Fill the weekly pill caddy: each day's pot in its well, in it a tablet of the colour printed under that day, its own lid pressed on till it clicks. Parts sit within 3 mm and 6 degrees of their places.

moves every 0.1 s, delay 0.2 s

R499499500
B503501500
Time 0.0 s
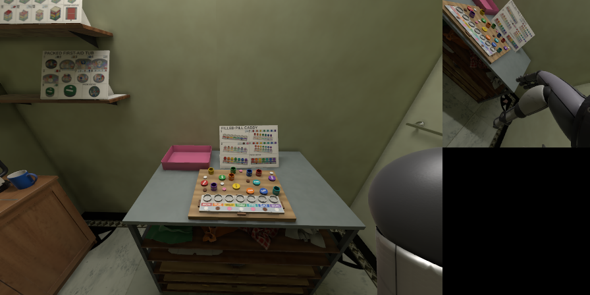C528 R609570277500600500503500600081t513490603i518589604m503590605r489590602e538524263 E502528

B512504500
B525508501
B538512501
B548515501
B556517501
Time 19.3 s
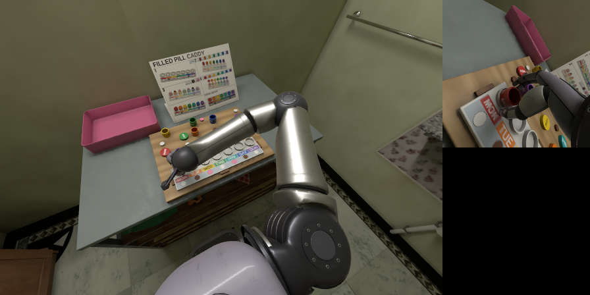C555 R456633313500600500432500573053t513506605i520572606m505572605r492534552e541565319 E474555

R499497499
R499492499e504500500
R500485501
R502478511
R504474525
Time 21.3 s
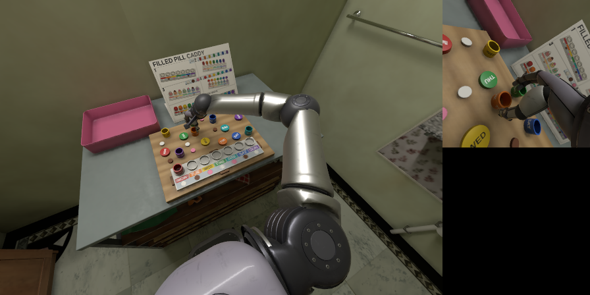C555 R466629366500600500434500575054t513506605i520572605m505572605r492534555e548566318 E474555

hold
hold
R500507498t500504500i500496500m500496500
R500513498t500505500m500495500
R500517498i500496500m500495500
R499515498t500504500i500495500m500495500
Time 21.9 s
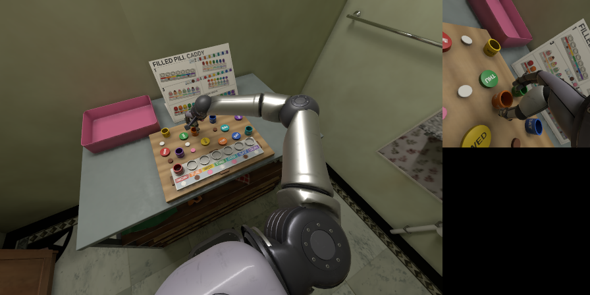C555 R466631366500600500434500576050t513508605i520570606m505571605r492534555e548567318 E474555

Rt500504500i500495500m500495500
Rt500504500i500495500m500495500
R500501499t500504500i500494500m500495500
Rt500504500i500494500m500495500
Rt500504500i500494500m500495500
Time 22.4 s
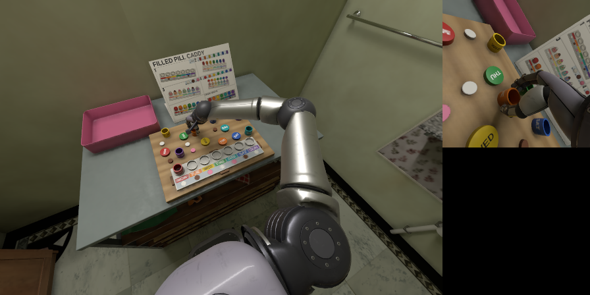C555 R466635365500600500434500576037t513514605i520563606m505563605r492534555e547568318 E474555

Rt499500500i500494500m500499500
R500496498t500505499i499497499m500498499
R500492497t501512498i499496499m500496498r500500498
R500485489500501500500t501515497i499496498m500495498
R500479480t501511498m500496499r500500497e513493496
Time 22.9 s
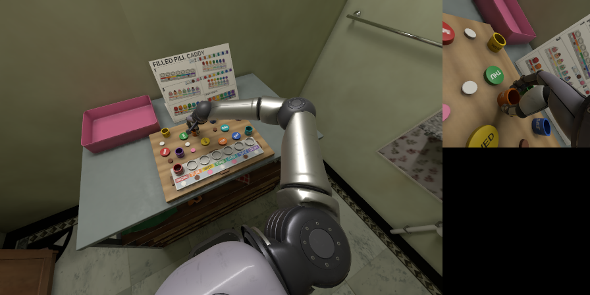C555 R466635365500600500434500576031t513515605i520558606m505559605r492534555e547568318 E474555

R501476465500502500500t501511498i499494499m500494499
R501475452r500500498
R502478443500502500500r500500498
R502481438500502500500t501513498i499493499m500493498r500500498
R502486436500502500500t501514497i499492498r500500498
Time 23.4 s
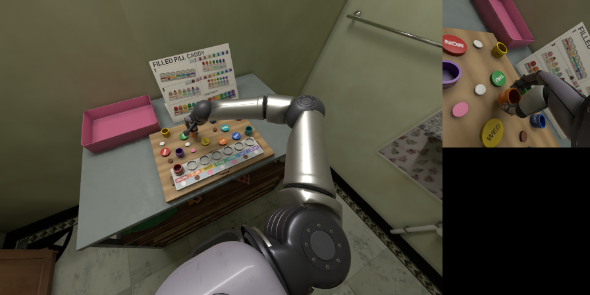C555 R467627353500600500436500577030t513517604i520559606m505559606r492534551e553564316 E474555

R502489436500502500500t501515497m500492497r500500498e509496496
R502494438500502500500r500501498
R502499443500502500500r500501498
R501507453t500515497m500493498
R500512465
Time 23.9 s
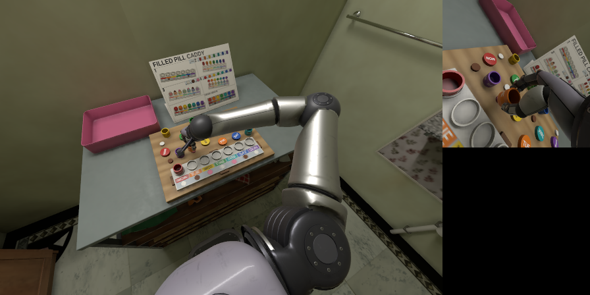C555 R468623331500600500438499579029t513516605i520558605m505559605r492535549e557562315 E474555

R500514478r500501499
R500512489
R500508495
hold
hold
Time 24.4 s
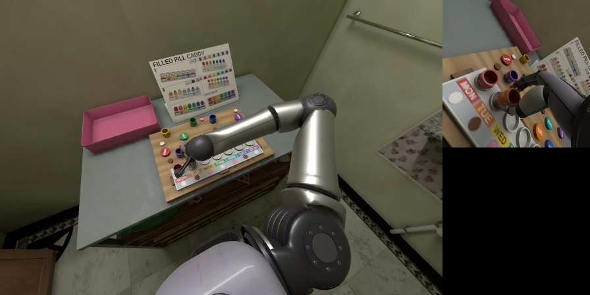C555 R468627320499600500439499579029t513516605i520558605m505559605r492536547e555564316 E474555

hold
hold
R499502499500501500500
R499505499
R499508499
R499510499
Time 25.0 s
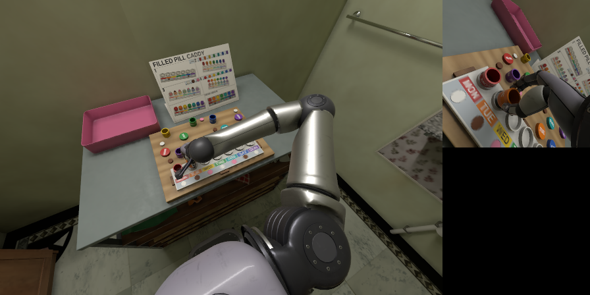C555 R468629320499600500439500579029t513516605i520558605m505559605r492536547e555564316 E474555

R499510499
R499509500
hold
R499503499
hold
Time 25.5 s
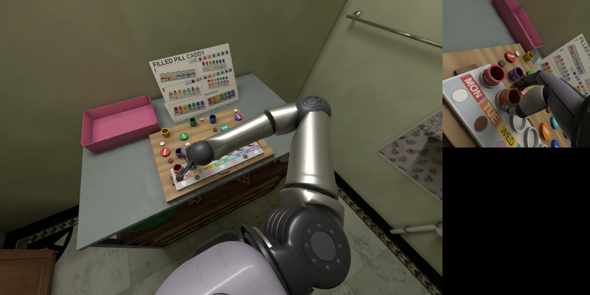C555 R468632320499600500439500580029t513516605i520558605m505559605r492536547e554566316 E474555

hold
Rt501512498i500495499m500495498
Rt500504500i500498500m500498500
R499500499t500499500i500501500m500501500
R499499499t500498500i499502500m500502500
R499493499t500497500i500503500m500503500
R499486500t500496500i500504500m500504500e502496498
R496475503t500490500i500512500m500512500r500499504e503491498
R491468510500501499500t500493500m500510500r500498505e498487499
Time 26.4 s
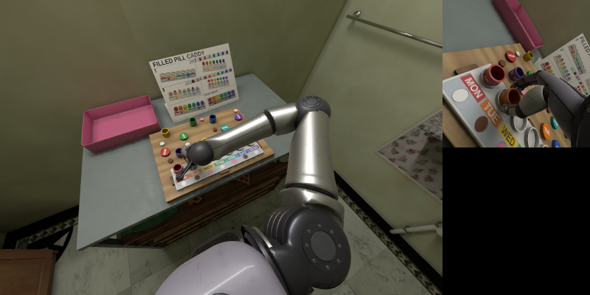C555 R468631320499600500439500580037t512513605i520562606m505562606r492536547e554565316 E474555

R480468523500503500500r500498506
R469474535500505500500r500499505
R460482545500506500500
R456488551500507500500
R455493553500507500500r500500501e453501507
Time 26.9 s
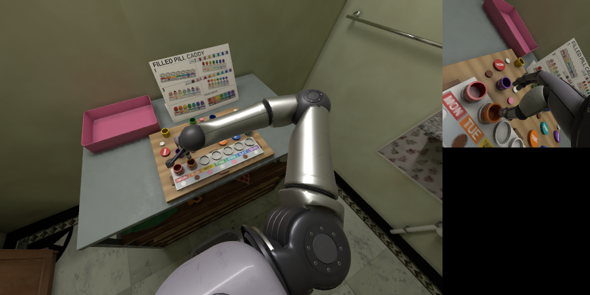C555 R460621329500600500443500582054t512506605i520572606m505572606r492534554e548560317 E474555

R455498553500507500500e450507506
R455502553501507500500
R455506552501507500500
R457511549501507501500
R461516544501507501500
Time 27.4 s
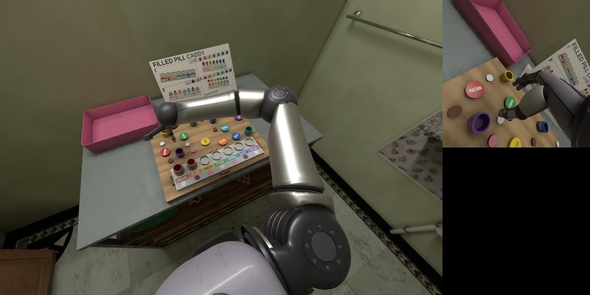C555 R443620350501600499451501587054t512506605i520572606m505572606r492534555e529562319 E474555

R470520535
R479523525501504500500
R488521514
R495517506
R498510502
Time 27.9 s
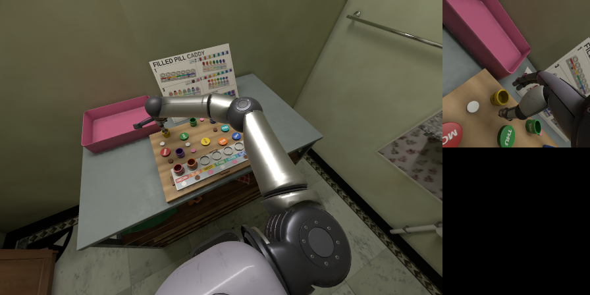C555 R432627363500600499457501590054t512506605i520572606m505572606r492534555e512569317 E474555

hold
hold
hold
hold
R501506498t500504500i500497500m500495500
R501513498
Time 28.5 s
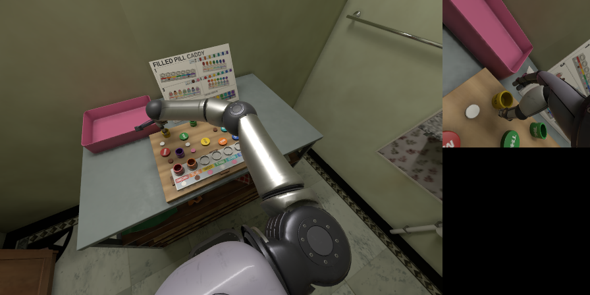C555 R431630364500600500457500590054t512506605i520572606m505572606r492534555e511570317 E474555

R501517498t500504500i500496500m500495500
R500515498t500504500i500496500m500495500
Rt500504500i500496500m500494500
Rt500504500i500495500m500495500
R500501499t500504500i500495500m500494500
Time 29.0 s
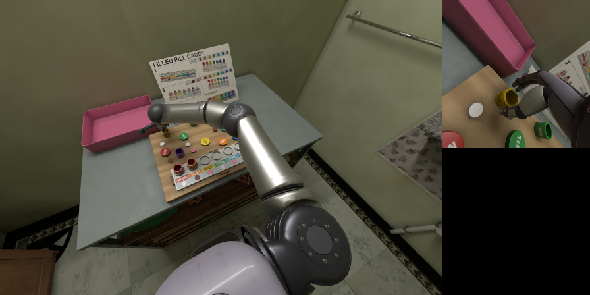C555 R432635364500600500457500590043t513511605i520567606m505565606r492534555e511573317 E474555

Rt500504500i500494500m500494500
Rt500505500i500494500m500494500
Rt500500499i500494500m500499500
Ri500494499m500500499
R500499498t500504500i500498500m500497499
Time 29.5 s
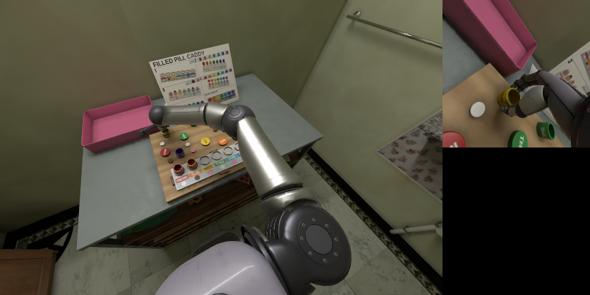C555 R432636364500600500457500590032t513515605i520559606m505558606r492534555e511573317 E474555

R501495498t501511499i500497499m500494498r500500499
R503490497t501512499r500500497
R510483492t501512498i499496498
R518477485500499500500i499495499m500494498e529485506
R531474474500498500500r500500498
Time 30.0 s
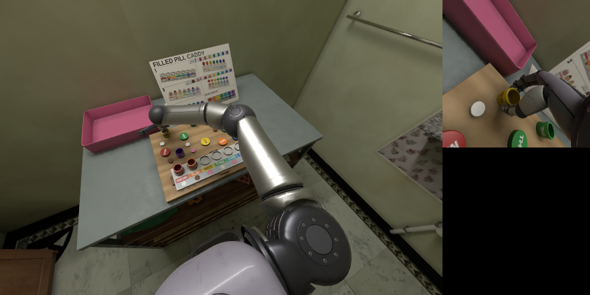C555 R432634364500600500457500590030t513515605i520558605m505558605r492534554e512571317 E474555

R542471466500497500500r500500498
R551473460500497500500t500513498i499494499m500493498r500500498
R555475456500497500500t501514497i499493498r500500498
R556479455500496500500t501516497m500492497r500500498e565487495
R557483454r500501498
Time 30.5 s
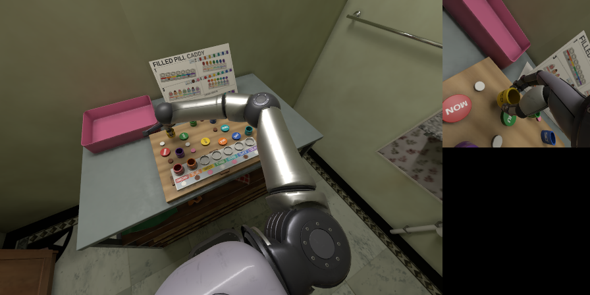C555 R446625353500600500455499589029t513516605i520558606m505558605r492534551e532563319 E474555

R558488454499496500500r500501498
R558493453499496499500
R555500455
R549508459499497499500r500501499
R538517468
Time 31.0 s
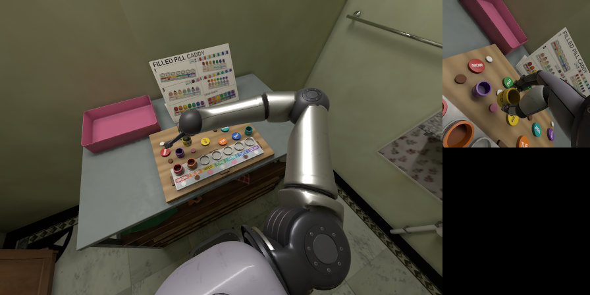C555 R468619336499600501450499587029t513516605i520557605m505557605r492535548e557561314 E474555

R526523478
R514523487
R506518493500499500500
R501511497
hold
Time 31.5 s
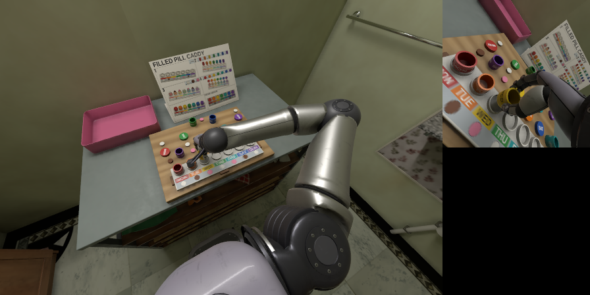C555 R480627326500600500448500586029t513516605i520557605m505557605r492536547e567565310 E474555

R500502499500500499500
hold
hold
R499499500500500500500
hold
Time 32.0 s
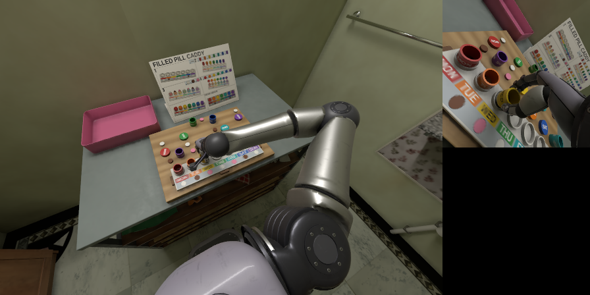C555 R481628326500600500448500585029t513516605i520557605m505557605r492536547e567565310 E474555

R500501500
R500504500
R500508500e502507500
R500510500
R500510500
R500508500
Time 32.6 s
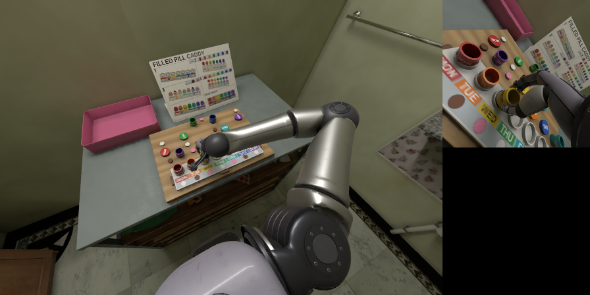C555 R481630326500600500448500585029t513516605i520557605m505557605r492536547e567566310 E474555

R499505499
hold
R499501499
hold
hold
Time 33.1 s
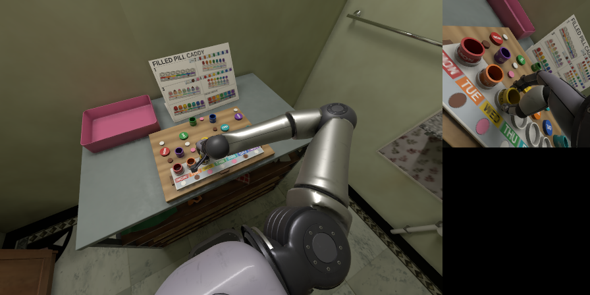C555 R481631326500600500448500585029t513516605i520557605m505557605r492536547e566567311 E474555

hold
Rt501512498i499495499m500494498
Rt500504500i500498500m500498500
Rt500499500i500501500m500501500
Rt500498500i500502500m500502500
Rt500497500i500503500m500503500
Rt500496500i500504500m500504500
Rt500490500i500513500m500513500r500499504
Rt500494500r500498505
Rr500498505
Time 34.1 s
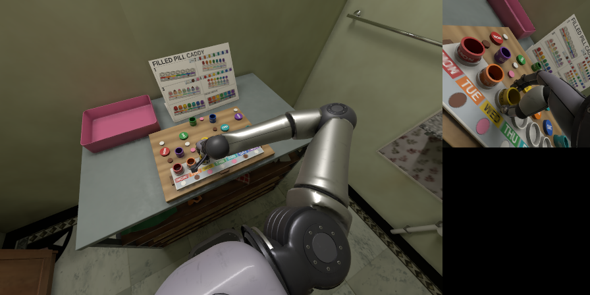C555 R481632326500600500448500585042t513510605i520564606m506564606r492535548e566567311 E474555

Rr500499505
hold
R499498499
R499497499
R499492499
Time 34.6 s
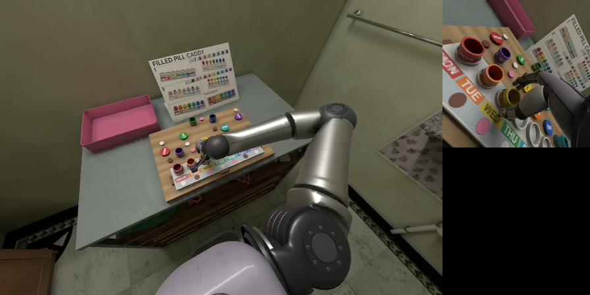C555 R481632326500600500448500585054t513506605i520573606m506573605r492533555e566567311 E474555

R499485500
R498475505
R495468513
R489469530500502500500
R484475546
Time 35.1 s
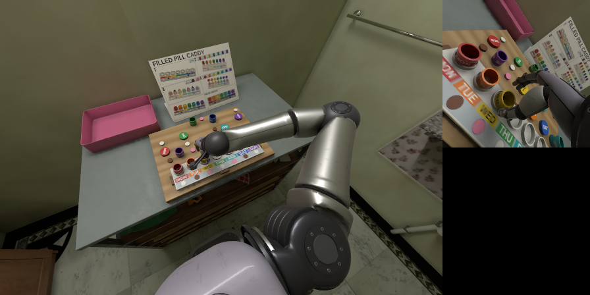C555 R480624328500600500448500585054t513506605i520573605m506573605r492533555e567564310 E474555

R479482558500503500500e477492511
R477488564500503500500e470496514
R477494566500504500500e466499515
R477498567501504500500e464500514
R477502567501504500500e460505514
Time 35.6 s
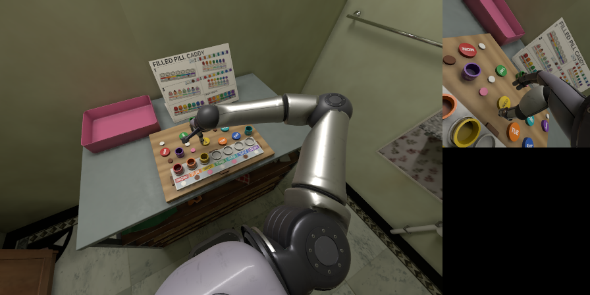C555 R474619348500600499451501587054t513506605i520573605m506573605r492533555e558561314 E474555

R477506567501504500500e456507513
R478511563e456511511
R480515557501503501500
R484520545
R489523532
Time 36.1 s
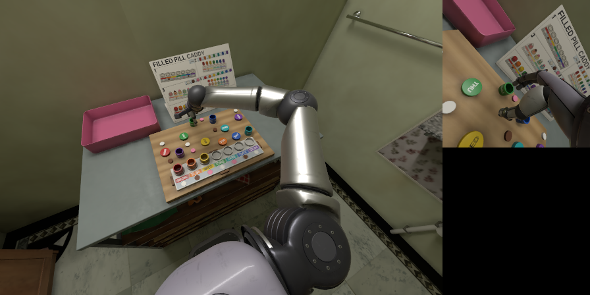C555 R465622374500600499455501589054t513506605i520573605m506573605r492533555e542564319 E474555

R493522518501501500500
R497517508
R498510502
hold
hold
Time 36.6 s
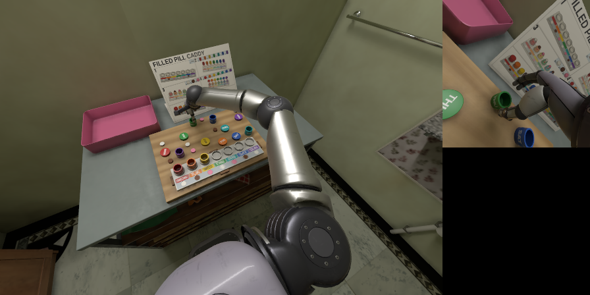C555 R462629383500600499457500590054t513506605i520573605m506573605r492533555e534569320 E474555

hold
R500499498
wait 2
R500506498t500503500i500496500m500496500
R500512497t500504500m500495500
R500516497t500504500i500496500m500495500
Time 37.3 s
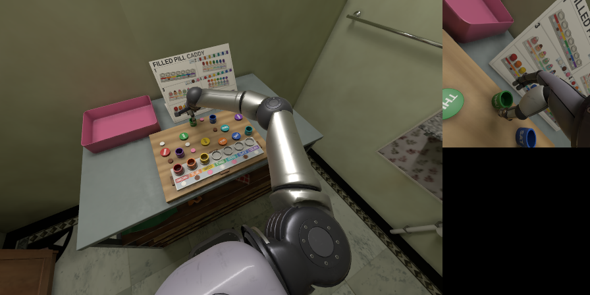C555 R462630382500600500457500590053t513506605i520572606m506572605r492533555e534569320 E474555

R500515498t500504500i500495500m500495500
R500510498t500504500i500495500m500495500
Rt500504500i500495500m500495500
Rt500504500i500494500m500495500
Rt500504500i500494500m500494500
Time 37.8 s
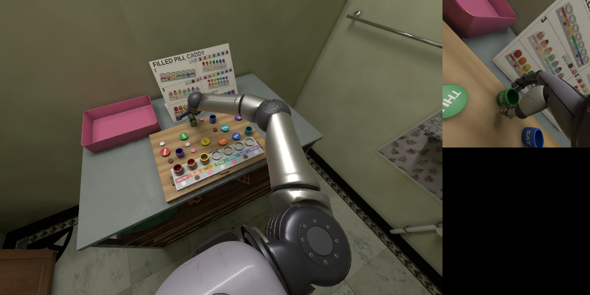C555 R463635382500600500457500590040t513512605i520565606m505564605r492533555e533571320 E474555

Rt500504500i500494500m500494500
Rt500501500i500494500m500494500
Rt500504499i500498499m500499499
Rt500510498i499497499m500497498r500501499
R500495498t501517497i499495499m500496498r500500497
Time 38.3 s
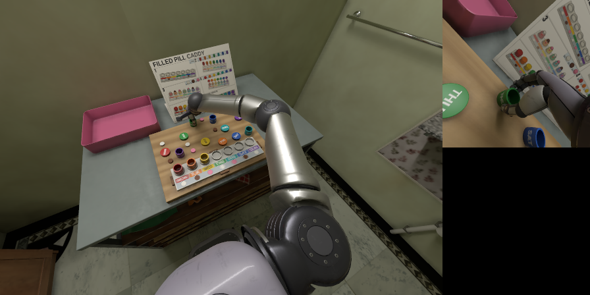C555 R463636382500600500457500590032t513514605i520558606m506558606r492533555e533571320 E474555

R501491497i499494499m499494498
R505484489t501515497i499491498m499492498r500500498
R511479480r500500498
R519476467r500500498
R526475456r500500498e548484491
